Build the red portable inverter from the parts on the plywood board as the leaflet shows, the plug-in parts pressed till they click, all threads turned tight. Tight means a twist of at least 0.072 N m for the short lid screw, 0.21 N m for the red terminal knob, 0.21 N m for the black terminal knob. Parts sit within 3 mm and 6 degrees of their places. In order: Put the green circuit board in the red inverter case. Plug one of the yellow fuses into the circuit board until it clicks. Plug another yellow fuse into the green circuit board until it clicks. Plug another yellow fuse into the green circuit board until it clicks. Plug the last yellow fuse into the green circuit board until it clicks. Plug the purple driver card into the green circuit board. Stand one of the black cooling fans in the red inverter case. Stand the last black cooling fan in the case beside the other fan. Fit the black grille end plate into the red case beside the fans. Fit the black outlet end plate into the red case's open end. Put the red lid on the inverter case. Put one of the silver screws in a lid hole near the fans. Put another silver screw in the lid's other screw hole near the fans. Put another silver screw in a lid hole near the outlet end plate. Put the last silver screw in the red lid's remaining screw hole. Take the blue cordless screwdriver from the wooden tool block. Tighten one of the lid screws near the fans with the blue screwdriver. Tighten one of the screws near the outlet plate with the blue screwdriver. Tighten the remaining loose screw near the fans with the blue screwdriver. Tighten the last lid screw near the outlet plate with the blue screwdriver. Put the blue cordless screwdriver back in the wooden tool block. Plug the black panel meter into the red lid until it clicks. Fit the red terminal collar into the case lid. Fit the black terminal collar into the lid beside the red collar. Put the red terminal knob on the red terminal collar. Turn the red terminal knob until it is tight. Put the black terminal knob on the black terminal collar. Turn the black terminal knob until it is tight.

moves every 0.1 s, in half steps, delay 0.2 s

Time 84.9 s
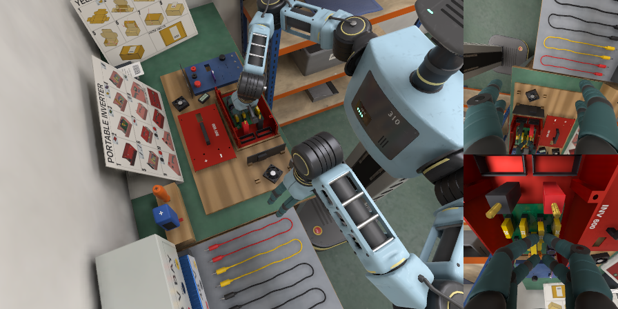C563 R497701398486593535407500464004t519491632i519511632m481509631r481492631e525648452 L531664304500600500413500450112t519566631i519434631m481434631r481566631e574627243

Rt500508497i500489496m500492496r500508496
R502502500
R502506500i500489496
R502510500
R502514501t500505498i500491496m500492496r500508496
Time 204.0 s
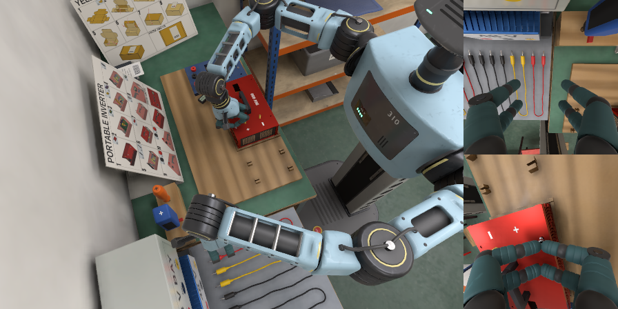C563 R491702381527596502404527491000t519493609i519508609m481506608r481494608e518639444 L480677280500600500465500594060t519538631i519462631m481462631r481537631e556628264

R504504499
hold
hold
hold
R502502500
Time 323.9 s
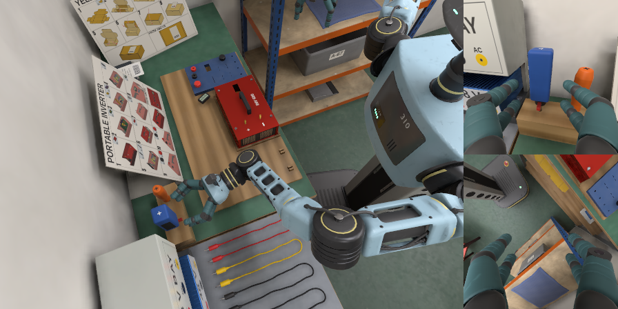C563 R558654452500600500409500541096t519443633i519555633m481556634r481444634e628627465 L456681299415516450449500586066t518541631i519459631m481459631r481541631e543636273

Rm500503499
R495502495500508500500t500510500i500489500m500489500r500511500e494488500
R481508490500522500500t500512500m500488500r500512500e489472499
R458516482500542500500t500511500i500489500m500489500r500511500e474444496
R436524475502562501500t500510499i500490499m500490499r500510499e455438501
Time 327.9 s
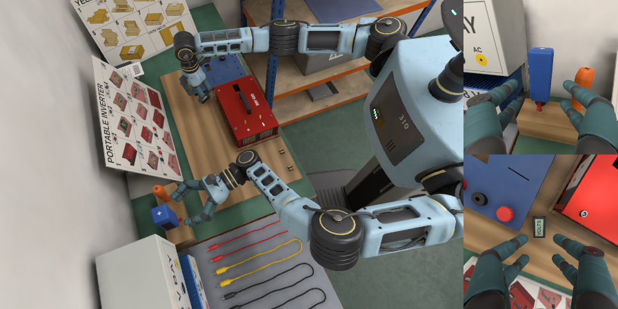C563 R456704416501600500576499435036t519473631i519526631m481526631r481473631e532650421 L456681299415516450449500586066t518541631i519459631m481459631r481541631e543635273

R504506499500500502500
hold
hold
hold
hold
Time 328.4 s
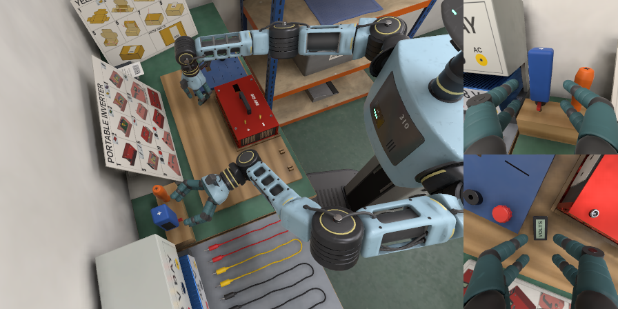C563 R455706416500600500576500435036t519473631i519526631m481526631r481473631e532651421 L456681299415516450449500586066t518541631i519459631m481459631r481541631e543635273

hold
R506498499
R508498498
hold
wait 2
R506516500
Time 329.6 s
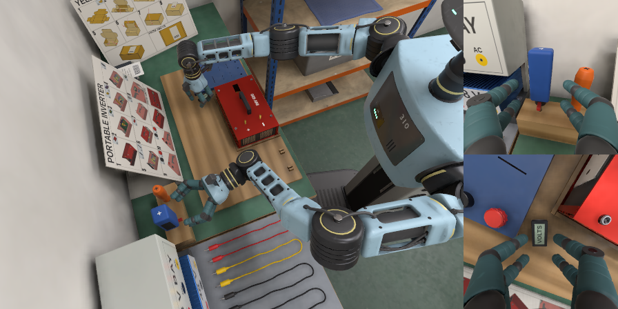C563 R456711416500600500576500435036t519473631i519526631m481526631r481473631e533653422 L456681299415516450449500586066t518541631i519459631m481459631r481541631e543635273

hold
Rt500505500i500495500m500494500r500506500
Rt500505500i500495500m500495500r500506500
Rt500502500i500497499m500496499r500504499
Rt500508498i500488496m500487496r500513496
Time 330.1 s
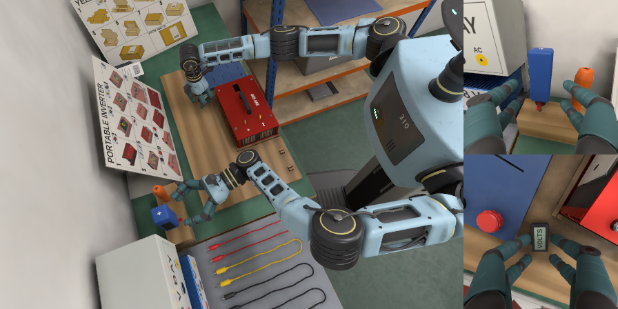C563 R456714416500600500575500434026t519479631i519521631m481520631r481479631e533655423 L456681299415516450449500586066t518541631i519459631m481459631r481541631e543635273

Rt500514494i500478491m500478490r500522490
Rt500518492i500473487m500474487r500526487
R504494499t500515494i500476490m500484492r500516492
R504474499t500514495i500477491m500490496r500510496
R504448499t500512496i500479492m500492497r500508497
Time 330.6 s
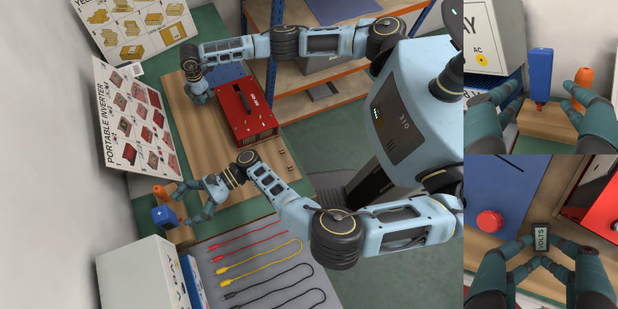C563 R456714416500600500575500434020t519483630i519519630m481505626r481494626e533655423 L456681299415516450449500586066t518541631i519459631m481459631r481541631e543635273

R506420499t500511497i500480493m500493498r500506498
R508404498t500510497i500482494m500495498r500505498
R517400496500496500500t500509498i500485495m500497499r500503499
R532406496500488498500t500507498i500488496m500500499r500501500
R552428495500466498500t500505499i500491497m500503501r500498501
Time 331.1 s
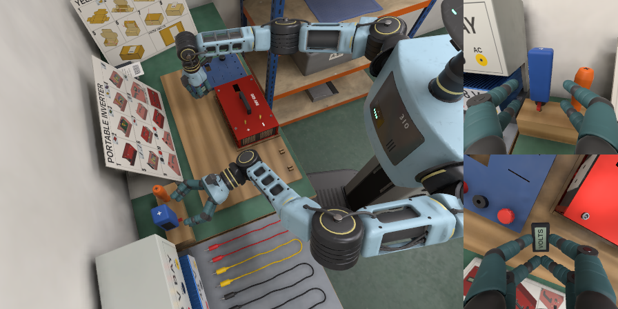C563 R457698416499600500576501434020t519482630i519519631m481506627r481493627e534649426 L456681299415516450449500586066t518541631i519459631m481459631r481541631e543635273

R569452497500442498500t500504499i500493498m500504501r500496501
R586478497500424498500t500503500i500495499m500505502r500494502
R596492497500418498500t500502499i500496499m500505502r500494502
R602498495499416496500i500496499
R603500493499416496500t500502499i500496499m500503501r500497501
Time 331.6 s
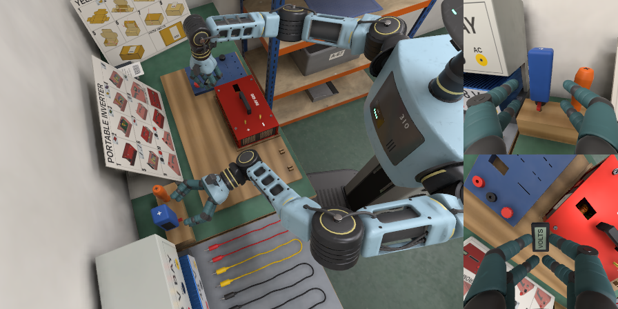C563 R471688416499600501595501469022t519481631i519519631m481511629r481488629e542651442 L456681299415516450449500586066t518541631i519459631m481459631r481541631e543635273

R603502493499416496500t500504499i500494498m500499500r500501500
R599504494499420496500t500507498i500489497m500494498r500506498
R579512495499436496500t500509497i500487495m500491496r500509496
R555522497499458496500m500493497r500507497
R528526497500478498500t500507498i500489496m500498499r500503499
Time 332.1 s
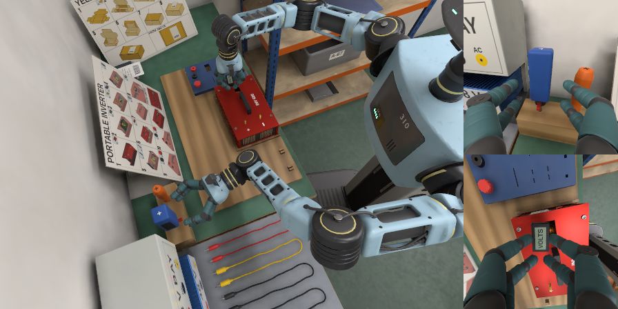C563 R491689415499600500596501527021t519481631i519519631m481509628r481491629e554652456 L456681299415516450449500586066t518541631i519459631m481459631r481541631e543635273

R514522497t500506499i500490497m500501501r500499501
R506514499i500491497m500502501r500498501
R504506499500500498500t500505499i500492498m500502501r500498501
Rt500504499i500494499m500504502r500496502
Rt500503499i500495499m500505502r500495502
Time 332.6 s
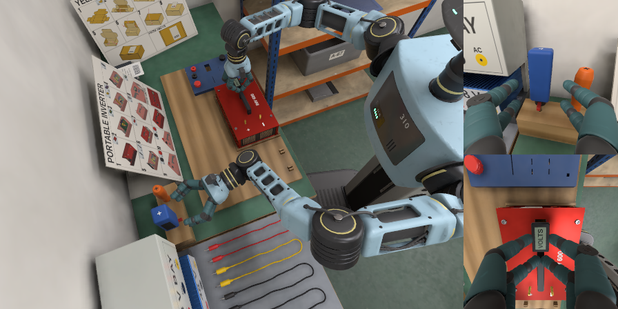C563 R495693415500600500593500536021t519481631i519519631m481507628r481492628e556653458 L456681299415516450449500586066t518541631i519459631m481459631r481541631e543635273

Ri500496499m500505502r500495502
Rt500502499m500504501r500494502
Ri500496499m500503501
R501504498
Rt500505499i500492498m500497499r500498502
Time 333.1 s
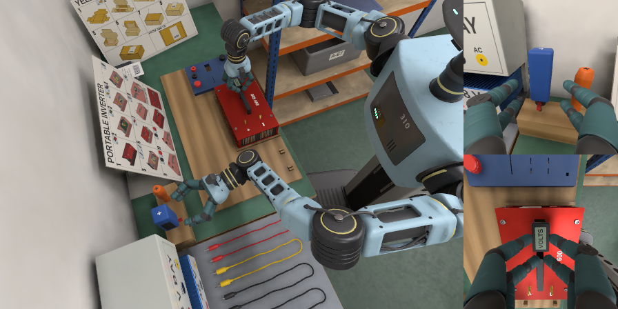C563 R495693415500600500593500536022t519481631i519519631m481513630r481491628e556653457 L456681299415516450449500586066t518541631i519459631m481459631r481541631e543635273

Rt500507498i500489496m500493497r500502500
R501504498t500508498i500488496m500492497r500502500
Rt500506498i500491497m500496498r500501500
Rt500502500i500497500m500502501r500500501
Rt500498500i500502500m500505502r500498500
R502504500m500506502
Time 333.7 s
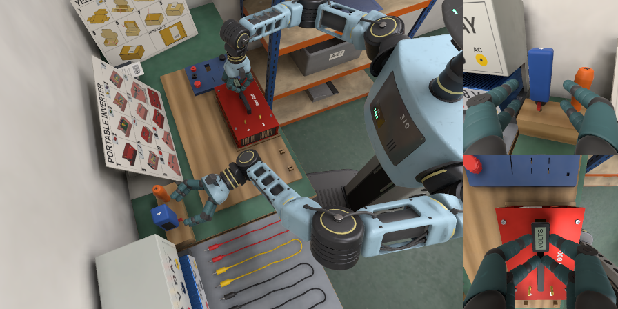C563 R494693415500600500593500536021t519481631i519519631m481508628r481492627e556653457 L456681299415516450449500586066t518541631i519459631m481459631r481541631e543635273

R500504500502502500500
Rm500503501
R498502499504502499500
R500502498r500497502
Rt500501500
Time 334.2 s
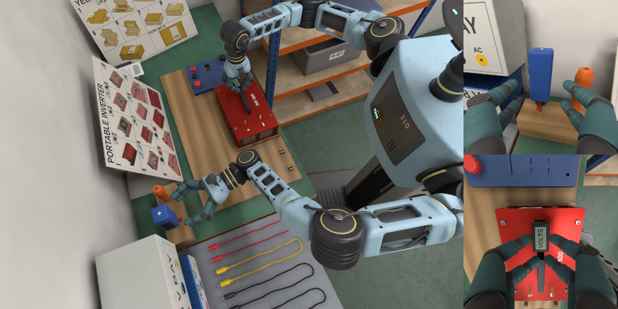C563 R494693415501600500594499535025t519479631i519521631m481513630r481492626e556653457 L456681299415516450449500586066t518541631i519459631m481459631r481541631e543635273

Rt500502500r500497502
hold
Rt500501500r500498501
Rt500495500i500505500m500507500r500492501
R502500501498500499500t500492500i500507500m500514500r500483502
R501498504496500499500i500506500m500515501r500484502
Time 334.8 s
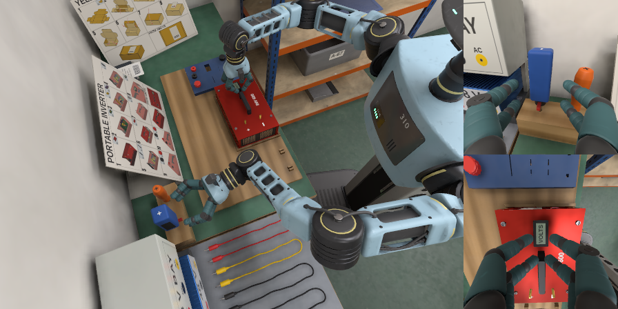C563 R494694415501600501594499535025t519480631i519521631m481515630r481488629e555653457 L456681299415516450449500586066t518541631i519459631m481459631r481541631e543635273

R500498508491500498500m500509501r500490502
R499498513489500499500m500503501r500496501
R500498515487500497500
R500498515487500497500
R499498513487500497500
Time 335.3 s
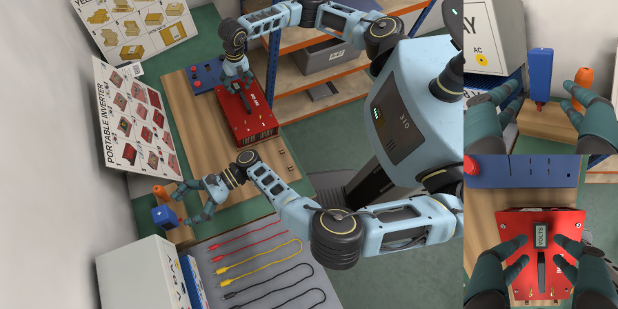C563 R494694417502600496594499535038t519473631i519527631m481528631r481473631e556653457 L456681299415516450449500586066t518541631i519459631m481459631r481541631e543635273

R499498513487502497500
R499502511489500497500
R500504508491500496500
R501508506
R502506501
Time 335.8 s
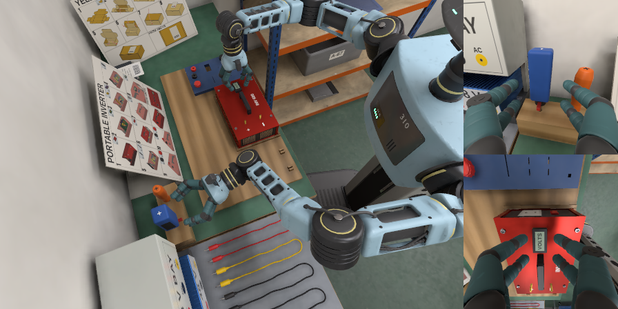C563 R493694419505599487594500535038t519473631i519527631m481527631r481473631e558653459 L456681299415516450449500586066t518541631i519459631m481459631r481541631e543635273

hold
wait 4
R501500498
R500500498
hold
hold
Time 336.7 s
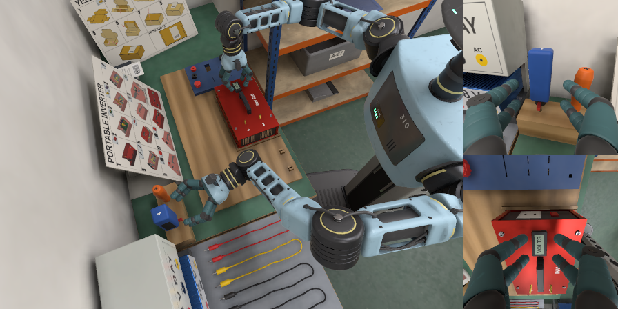C563 R493695420506599485594500535038t519473631i519527631m481527631r481473631e559653459 L456681299415516450449500586066t518541631i519459631m481459631r481541631e543635273

hold
R501504498
R500510498
R500512498
R500512498
R502508500
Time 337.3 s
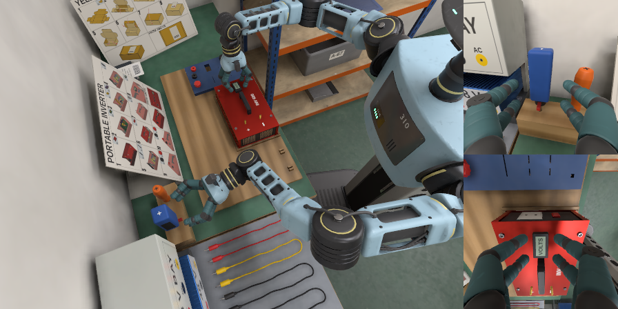C563 R492696420506599485594500535038t519473631i519527631m481527631r481473631e558654459 L456681299415516450449500586066t518541631i519459631m481459631r481541631e543635273

R504506499
hold
hold
hold
Rt500510500i500490500m500489500r500510500
Rt500505499i500492498m500492498r500508498
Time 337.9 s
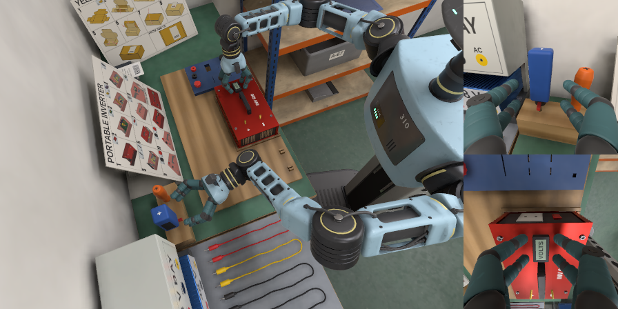C563 R492698420506599485594500535037t519473631i519527631m481527631r481473631e559654459 L456681299415516450449500586066t518541631i519459631m481459631r481541631e543635273

Rt500510497i500484495m500484495r500516495
Rt500513496i500479493m500480493r500520493
R501498498t500510497i500485495m500485495r500515495
Rt500510497i500483494m500483494r500517494
Rt500511496i500482493m500481493r500518493
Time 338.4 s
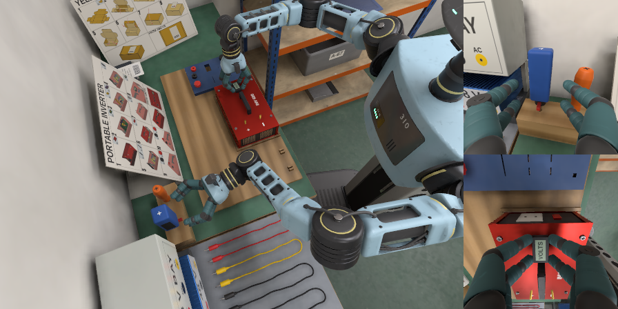C563 R492698420506599485594500535020t519481630i519518630m481518630r481481630e559654459 L456681299415516450449500586066t518541631i519459631m481459631r481541631e543635273

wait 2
R501498498502500501500
R501496498507500502500
R501496498512500505500
R501494498514500507500
R502494500516500508500t500512496i500480492m500480492r500520492
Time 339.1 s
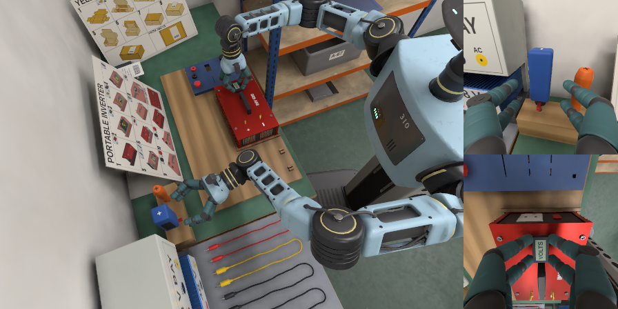C563 R492698420505599487594500535020t519481630i519518630m481518630r481482630e558654459 L456681299415516450449500586066t518541631i519459631m481459631r481541631e543635273

R502494500516500508500t500513495i500478491m500477490r500522491
R502496500514500505500t500515494i500475489m500475488r500525489
R501498498509500504500t500511496i500482493m500481492r500518493
R501500498509500504500i500481493m500480492r500519493
R503502497514500505500t500510497i500482493m500481493r500518493
